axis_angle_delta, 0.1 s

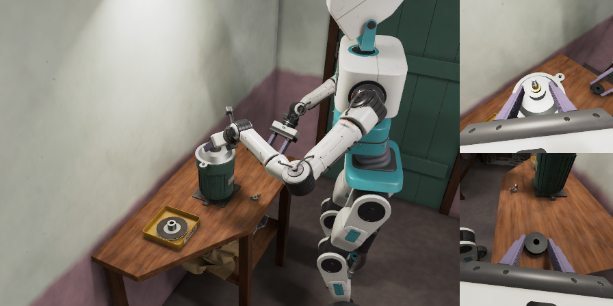R 385 -141 20, 39 62 -69, 85 -53 0, 58. L 570 102 234, 50 -54 -68, -74 -67 -1, 66. Base. Camera 204 1543 1252, 17 -80 -58, -98 -20 -1

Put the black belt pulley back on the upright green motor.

right position: 0.1 0.1 2.6; rotation: 0.96 -0.24 -0.11 0.1; gripper: 4.8
left position: 0.0 0.0 0.0
base: 0.0 0.0 0.0
